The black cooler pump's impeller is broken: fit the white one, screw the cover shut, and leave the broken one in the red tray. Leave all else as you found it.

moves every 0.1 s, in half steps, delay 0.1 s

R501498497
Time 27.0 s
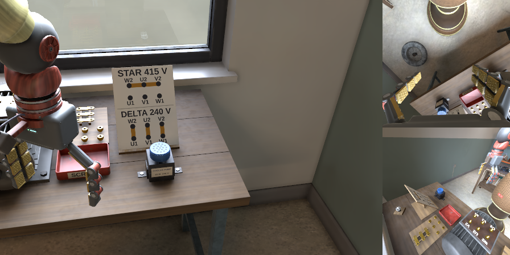C536 R448626369500600500406500534132e419479304

B501500500
B505499500
B510498500
B515497500
R503498501 B519496500
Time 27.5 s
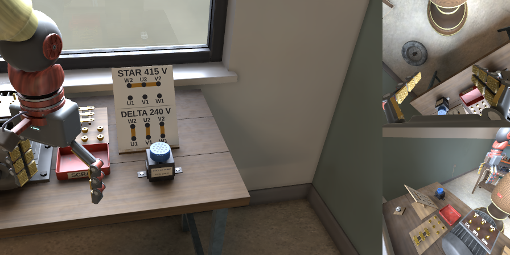C536 R450626371500600500406500534132e420479306

B523495500
B527494500
B532494500
B535493500
B538492500
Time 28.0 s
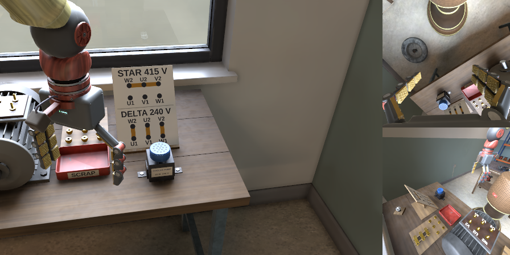C536 R457626384500600500406500534132e427479318

B540491500
B542491500
B543491500
B545491500
B545491500
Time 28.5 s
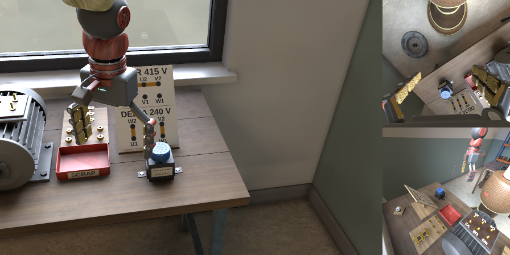C536 R468626401500600500406500534132e438479336

B544491500
B543491500
B543491500
B541492499
B538492499
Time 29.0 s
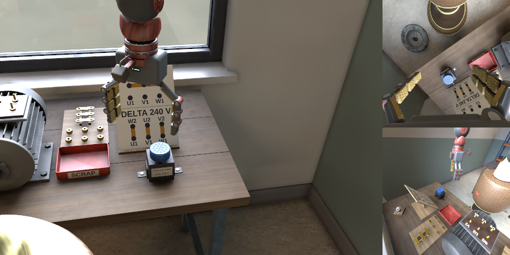C536 R481626423500600500406500534132e450479356

B535493500
B532494500
B528494500
B524495500
B520496500
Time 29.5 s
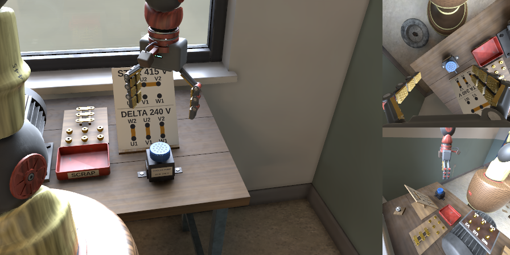C536 R490626438500600500406500534132e460479372

B516497500
B511498500
B505499500
hold
hold
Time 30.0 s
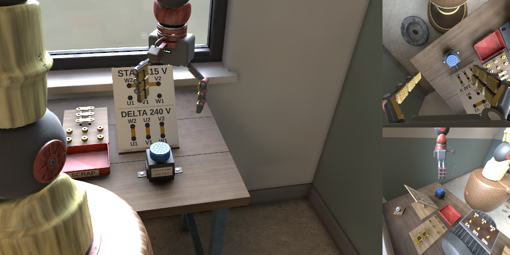C536 R494626444500600500406500534132e464479378

hold
hold
R500502500500522500500
R497506499500546500500
R494512499500570500500
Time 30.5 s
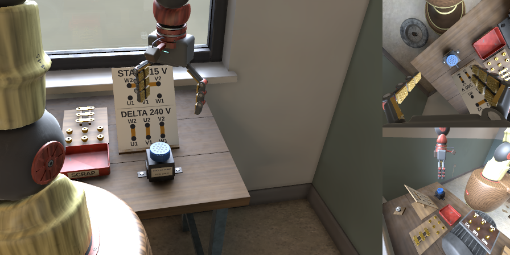C536 R493626444500600500410500544132e464479379

R493516500500588500500
R493518500500598500500
R493518500502600499500
R492518498502600499500
R492516498501600502500
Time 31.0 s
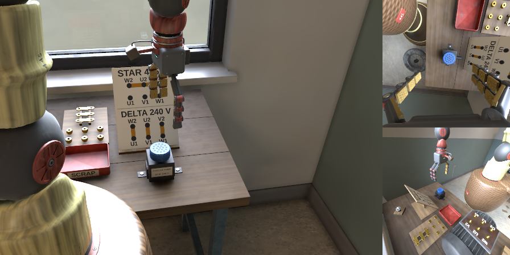C536 R491631444501600500473501596132e465481382

R493516500501600502500
R493518500500600500500
R492520498500598500500
R493518500500598500500
R493516500500600500500
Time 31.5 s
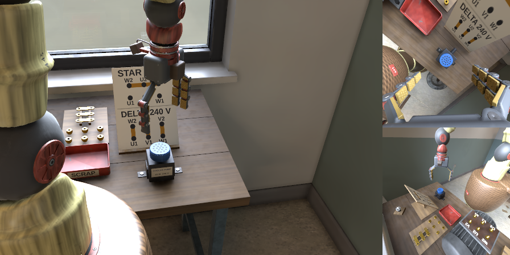C536 R489636445500600499553501585132e465483386

R493516500502600499500
R493518500502596499500
R493516500500590500500
R494512499500572500500
R497506499500550500500
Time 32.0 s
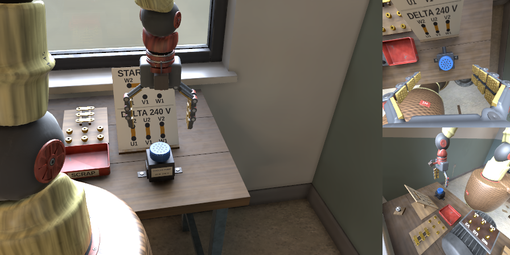C536 R487642445500600499600500505132e466486390

R499502498500524500500
hold
R501496497503500501500
hold
R501496497500500500500
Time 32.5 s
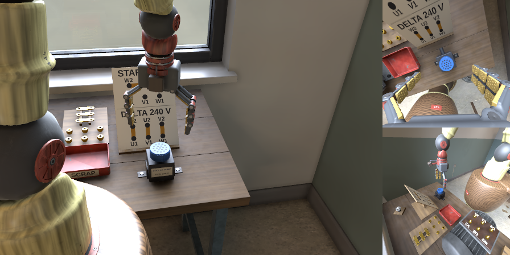C536 R487643445500600500599500488132e466486390

R502498499
R502498499
hold
hold
R502496496
R502494496
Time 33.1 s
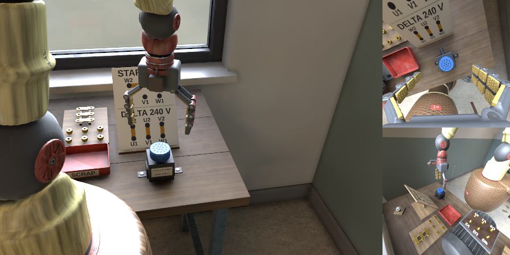C536 R487643445500600500599500488132e466486390

hold
hold
hold
R502522499500500500460
R503548501500500500460
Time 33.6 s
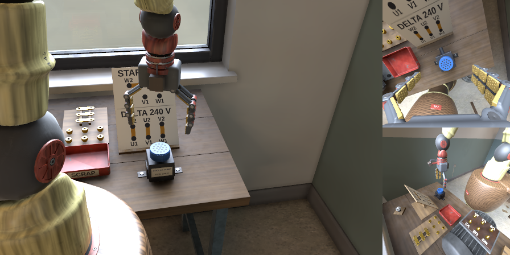C536 R487643445500600500599500488132e466486390

R501560502500500500460
R501556502
R501548497
R501540497
R501522497503500501460
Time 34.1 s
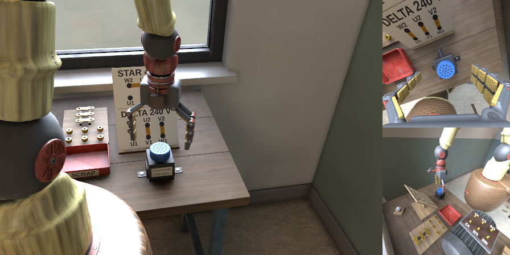C536 R487657446500600499599500488127e470495400

R501506497502500499460
R501496497502500499461
R501496497500500500460
R501498497500500500460
R501498497500500500460
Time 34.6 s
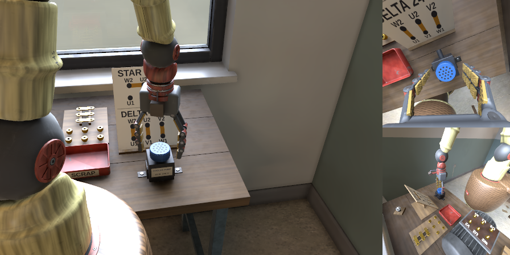C536 R487660446500600500599500488089e470496402

R501498497500500500460
R501496497500500500467
hold
hold
hold
